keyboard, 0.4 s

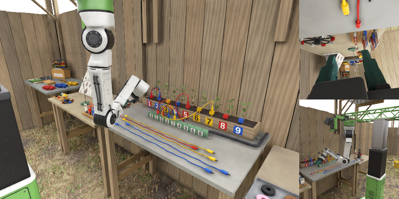R -170 417 1243, -53 63 56, -69 6 -72, 44. Base. Camera 538, 0 30 95, 100 2 0

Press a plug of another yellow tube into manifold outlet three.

> a1 f42 w1 k1 e1 j2
